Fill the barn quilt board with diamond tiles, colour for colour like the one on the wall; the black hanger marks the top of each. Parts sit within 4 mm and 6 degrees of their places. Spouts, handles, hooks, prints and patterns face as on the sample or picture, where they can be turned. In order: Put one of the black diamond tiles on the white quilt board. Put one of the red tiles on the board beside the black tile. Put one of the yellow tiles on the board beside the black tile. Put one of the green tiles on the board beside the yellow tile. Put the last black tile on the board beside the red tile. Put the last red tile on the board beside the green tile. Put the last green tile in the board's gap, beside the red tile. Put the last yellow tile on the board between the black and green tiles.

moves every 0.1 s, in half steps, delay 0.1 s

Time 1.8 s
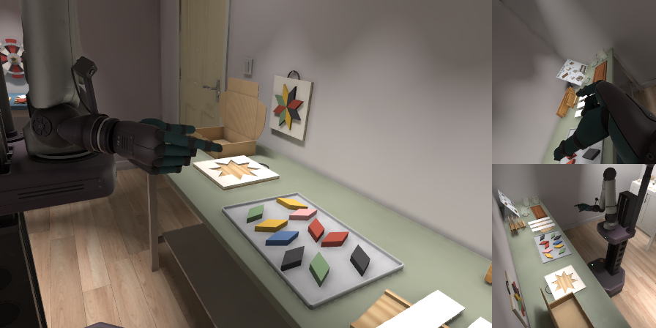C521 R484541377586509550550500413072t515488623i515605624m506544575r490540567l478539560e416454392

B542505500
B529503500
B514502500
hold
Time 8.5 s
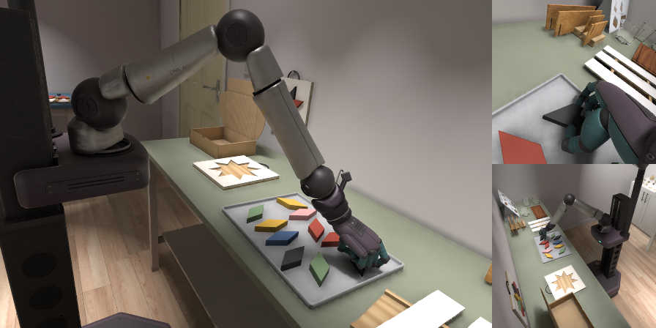C521 R577618402518596521578499437023t516520607i516573608m506543574r490540566l479540560e494498414

Rt501509498i502491497m500500497r500500497
R498496501t501510498i502490497m500500497l501500497
R496474501500498500500t501511497i502488496m500500497r500500497
R494448507t501512497m500500497r500500497l501501498
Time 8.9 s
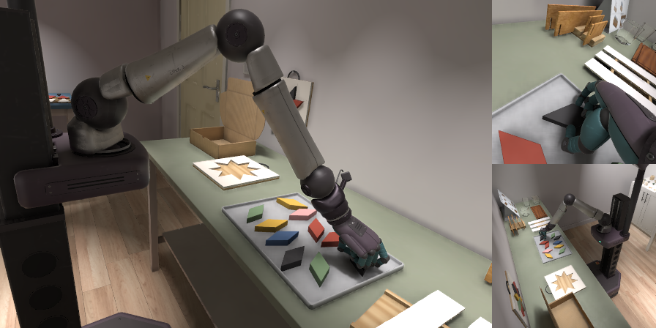C521 R577618402518596521578500437023t517520607i517572607m506543571r490540563l479540557e494498414

R480420525500494500500m500500497r500500497l500500498
R467406551500492500500m500500497r500500497l500500498
R446418580500490500500
R431442603500488500500m500500497r500501497l500501498
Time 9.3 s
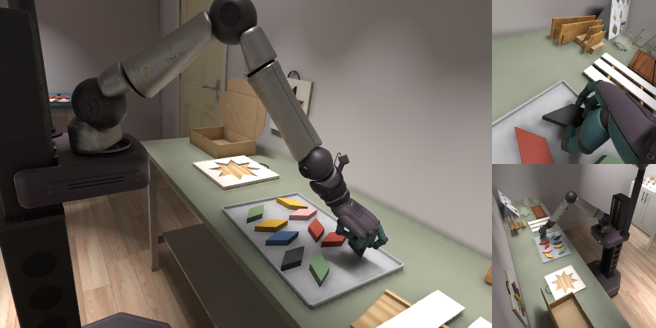C521 R575608405517596522579500439022t517520607i517572607m506543568r490540560l479540555e490490420

R420468616500488500500
R419486622500488500500m501500497l500501498
R418494626500488500500m500501498r499501498l500501498e466466523
R418498626500488500500e471472527
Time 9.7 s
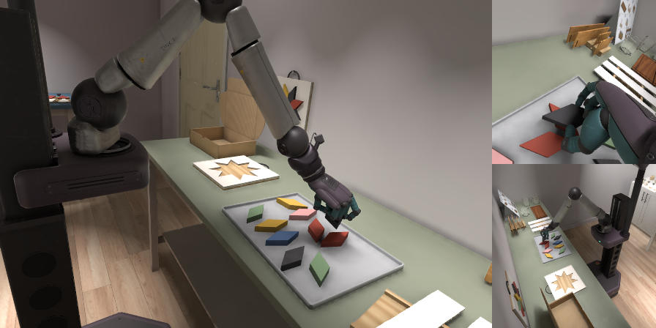C521 R562601425516596523583499445022t517520607i517572607m506544564r490541557l478541552e481479426

R416498625500486500500e473476534
R416498625500486500500t501512496m500501499r500502499e473480544
R416500625502486501500e473482550
R416500625502488501500e474486555
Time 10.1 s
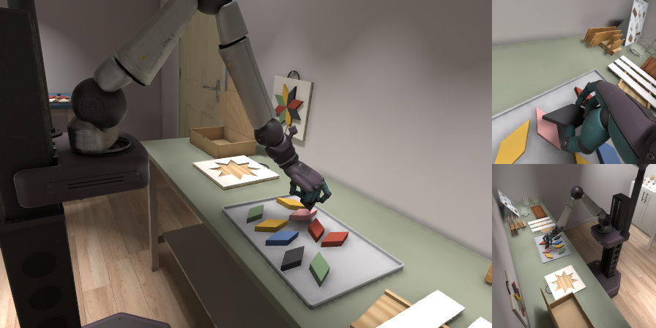C521 R549601446514596523587499451023t517520607i517572608m506545563r490543556l478542551e477475431

R416498624500488500500e476488555
R416500625500488500500e475492557
R418498626500488500500e475494557
R418500626499488502500
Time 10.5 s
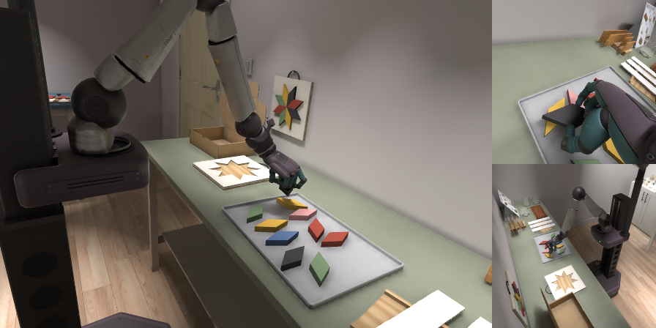C521 R537601464513596524590499456023t517520607i517572608m506545563r490543556l478542551e473473440

R418498624499488502500
R416500624499488502500
R416500624502488501500
R416500624502488501500
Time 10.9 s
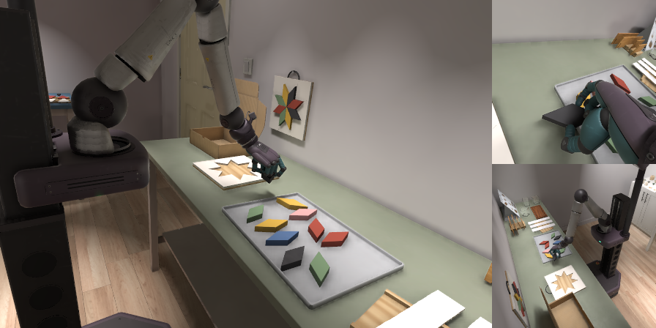C521 R524601484511596525593499462023t517520607i517572608m506545563r490543556l478542551e468473449

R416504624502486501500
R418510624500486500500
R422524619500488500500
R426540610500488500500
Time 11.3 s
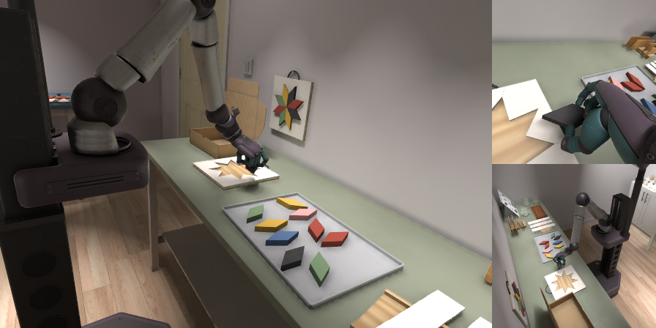C521 R511601505509596526595500469023t517520607i517572608m506545563r490543556l478542551e465475459

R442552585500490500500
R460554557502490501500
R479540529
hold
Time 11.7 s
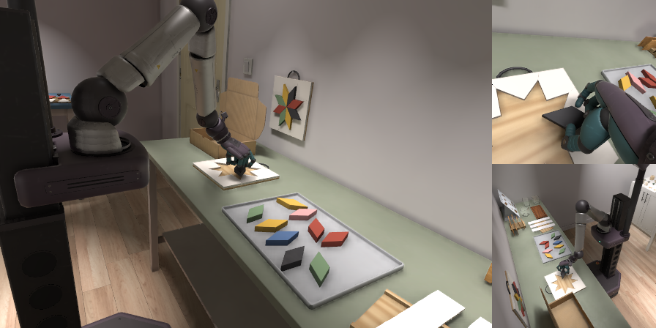C521 R500610521507596526597500475013t518527605i518565605m506545563r490543556l478542551e465482470

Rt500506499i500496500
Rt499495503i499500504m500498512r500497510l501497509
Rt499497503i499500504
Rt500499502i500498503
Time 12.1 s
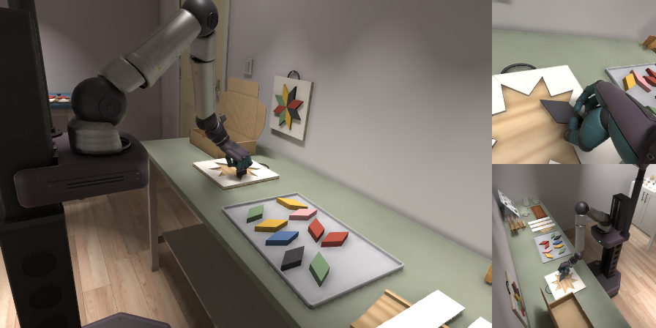C521 R500612522507596527597500476004t518533604i519560605m506544565r490542558l478541553e465484472

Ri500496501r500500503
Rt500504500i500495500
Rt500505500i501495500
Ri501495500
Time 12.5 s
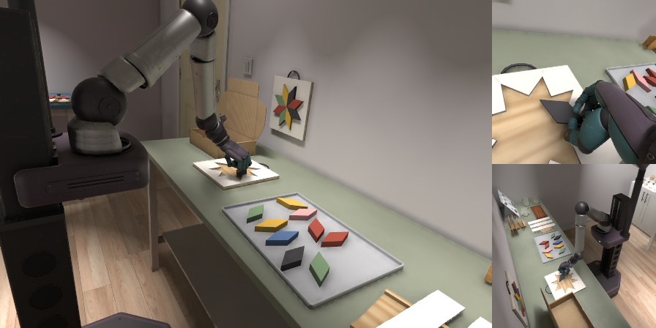C521 R500612522507596527597500476002t517533606i518557608m506543574r490540566l479539560e465484472

Rt500503500i501495500
Rt500502500
Rt500495500i498510499
R499494498t499483501i497522500
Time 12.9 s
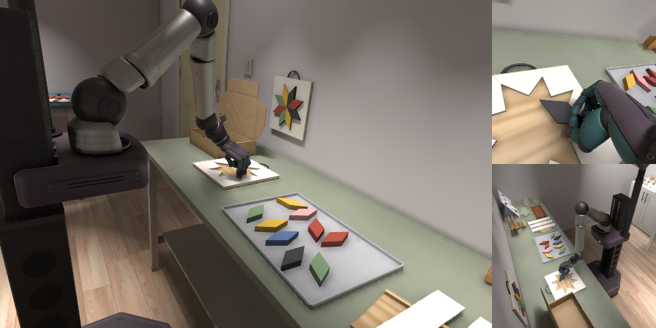C521 R500612522507596527597500476000t517537606i519552608m506543574r490540566l479539560e465484472

R499490498t497481503i496526501
R499486498501502498500t498486502
R500484500499508496500t499492500
R499482502496520491500
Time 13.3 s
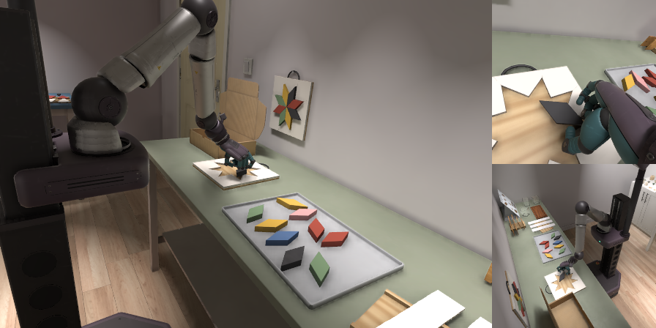C521 R500610522507596527597499476028t515518609i516578609m506543575r490540566l479539560e465484472

R500482506494532486500
R502484509491540481500
R501488511490544478500
R502494513490544478500
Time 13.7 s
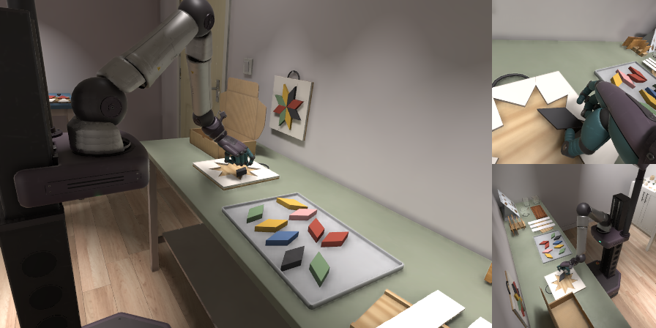C521 R500608523517596523592492463031t516515608i516579609m506543575r490540566l479539560e462485475

R502498513490544478500
R504500514492544479500
R503500511492540479500
R502500507494528486500
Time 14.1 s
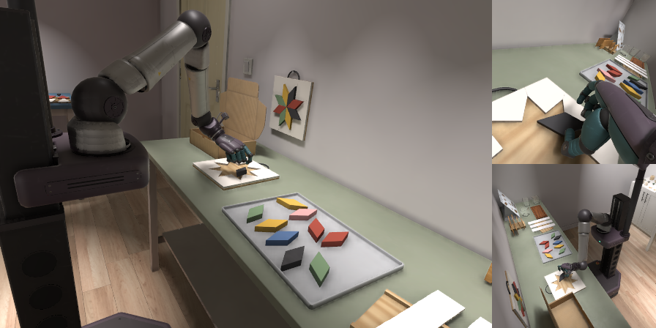C521 R502607525534593510577478440031t516515608i516579609m506543575r490540566l479539560e459492484

hold
hold
R499498498501502498500
hold
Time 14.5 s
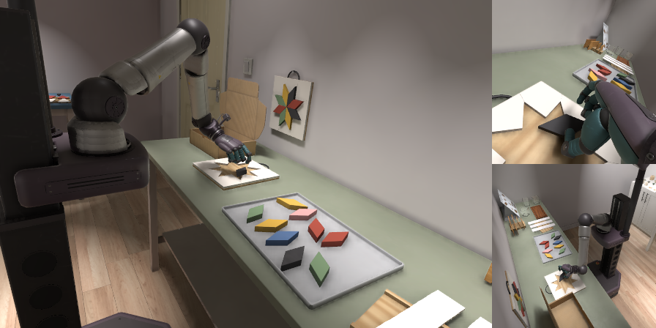C521 R502607526540592504570473434031t516515608i516579609m506543575r490540566l479539560e458497488

hold
hold
R498510499498500499500
R497522503
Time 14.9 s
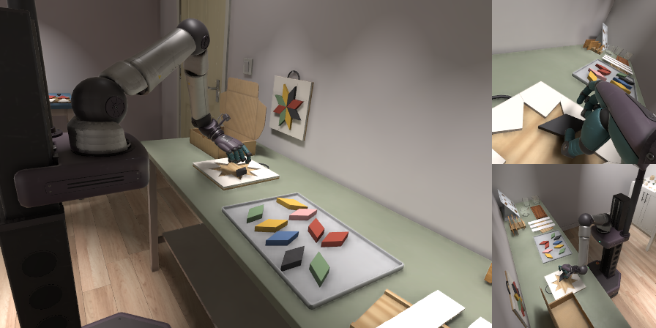C521 R502607526540592504569473433031t516515608i516579609m506543575r490540566l479539560e458497489

R499536504497502497500
R501542502497502497500
R502540499
R504532495499500498500
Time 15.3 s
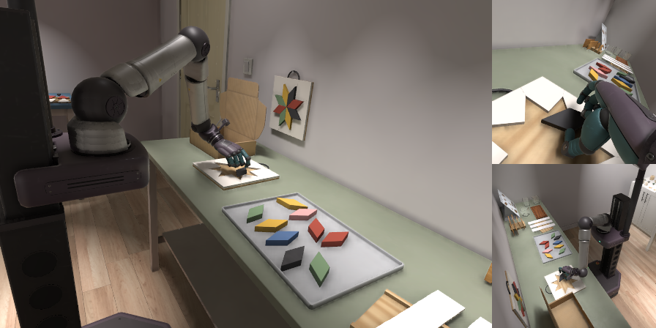C521 R502613526541591502568470433031t516515608i516579609m506543575r490540566l479539560e458502491

R504518495
hold
hold
Rt501503499i501495499
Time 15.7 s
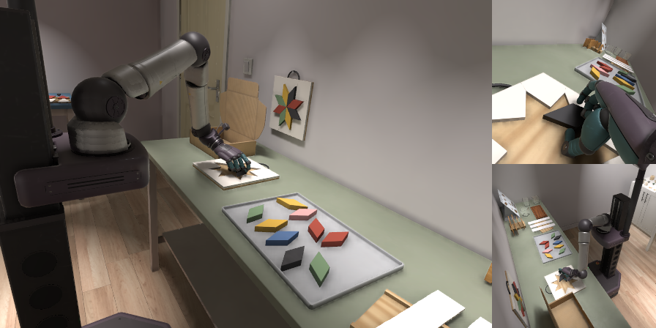C521 R503616526542591501568469434031t516515608i516579609m506543575r490540566l479539560e458506493

Rt501504499
hold
Rt501505499i501494499
hold
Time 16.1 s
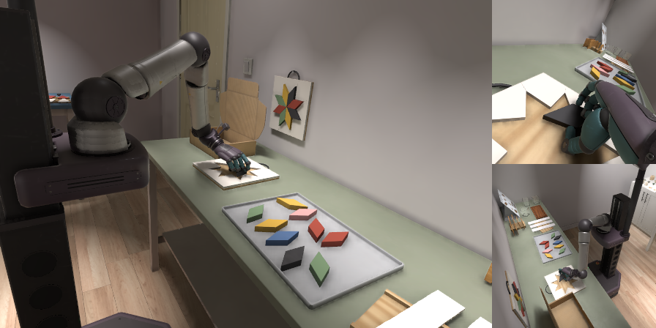C521 R503616526542591501568469434026t516518607i516575608m506543575r490540566l479539560e458506493

Rt500500499i500499500
Rt499503499i500496498m500500499r500500499l500500499
Rt500508498i501492497m500500497r500500497l500500497
Rt501511498i502490496l501500497
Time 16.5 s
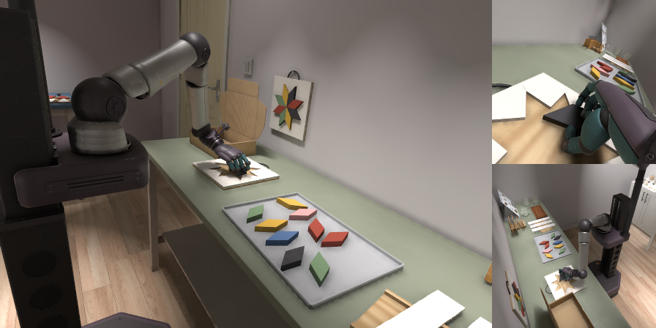C521 R503616526542591501568469434023t516520606i517572607m506543574r490540565l479539559e458506493

R499496498m500500497r500500497
R499490498t501512497i502488496m500500497r500500497l501501497
R499484498501496502500m500500497
R499480496502490507500m500500497r500500497l500500498
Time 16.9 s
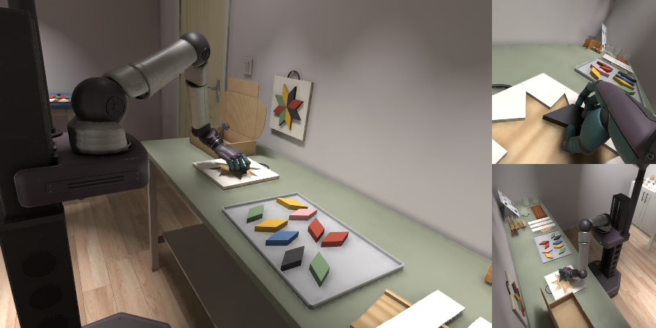C521 R503616526542591501568469434023t517520607i517572607m506543570r490540561l479539556e458505493

R498478491507478512500m500500497r500500497l500500498
R497478489510468517500
R494482484510460522500m500500497r500501498l500501498
R490486483510456524500
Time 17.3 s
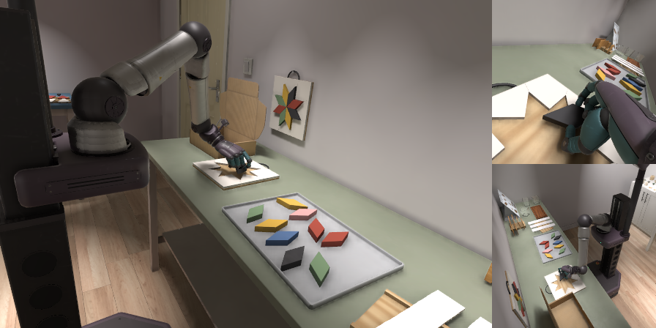C521 R502613526535593509578477442023t517520607i517572607m506543567r490540558l479540553e459499489

R490492483510456524500
R489496482510456524500m500501498r499501499l500501499
R490500483510458524500
R492500483510460522500
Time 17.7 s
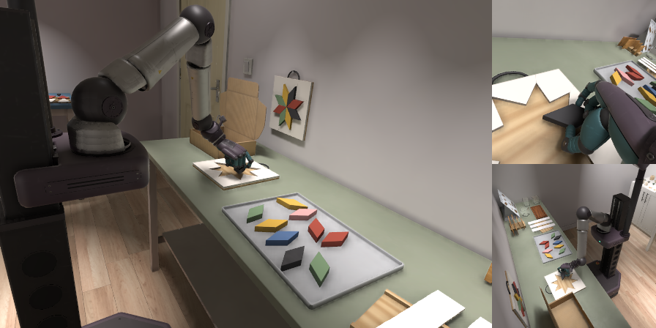C521 R500612524519596521592490462023t517520607i517572607m506544564r490541557l478541552e462489480

R495500488508472515500m500501499r500501499l500501499
hold
hold
hold
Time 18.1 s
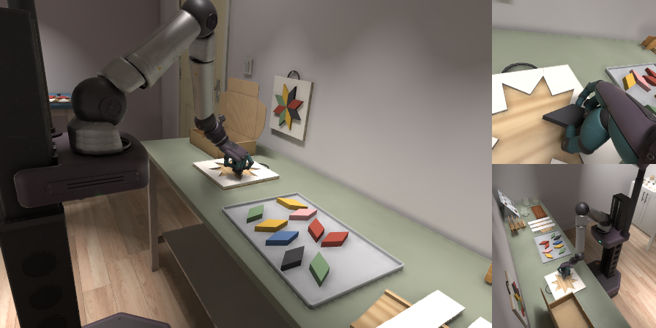C521 R499612522508596527597499476023t517520607i517572607m506545563r490542556l478542551e465485473

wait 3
R501498496
R503498497
hold
R501498496
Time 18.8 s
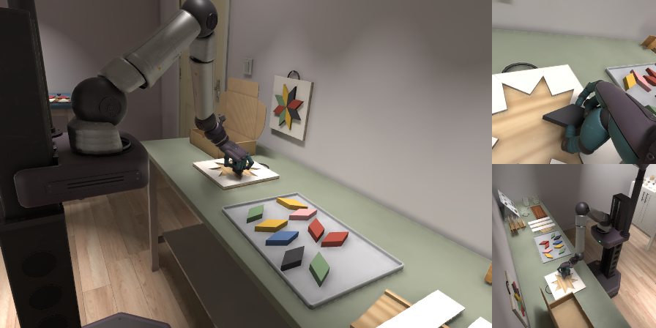C521 R499612522507596527597499476024t517520607i517572607m506545563r490542556l478542551e465485473

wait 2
R497508503
R498518508
R498526508
R499526504
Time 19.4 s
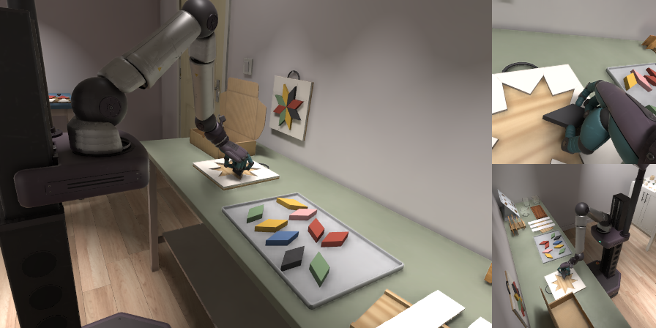C521 R499613523507596527597499476024t517520607i517572607m506545563r490542556l478542551e465486474

R500522494
R501514488
R500508487
hold
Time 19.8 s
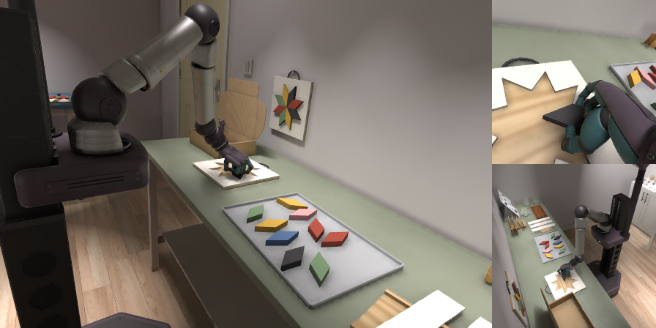C521 R499617523507596527597499476024t517520607i517572607m506545563r490542556l478542551e466489476

hold
hold
hold
R501502498t500506498i500494498
Rt499500500i500499500
